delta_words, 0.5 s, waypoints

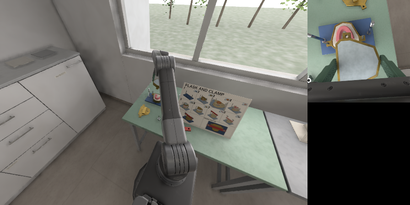R 42 571 797, -18 93 -33, -87 0 49, 95. Base. Camera 1564, 0 73 68, 100 0 0

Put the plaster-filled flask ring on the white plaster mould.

R left 9 up 22 near 50 ccw 45 close 10 B500500500
